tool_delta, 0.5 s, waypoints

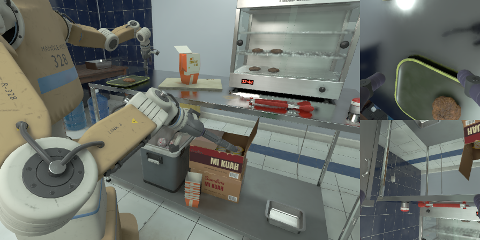R 107 285 533, 72 56 41, -50 0 87, 126, tips 0 -75 146, 0 74 147. L -214 203 1387, 0 86 50, -16 50 -85, 87, tips 0 53 147, 0 -50 148. Camera 1171, 0 39 92, 100 0 0

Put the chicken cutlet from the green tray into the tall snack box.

R500500500500500500500i500500500 L414536504465473563509t500503500i500494499
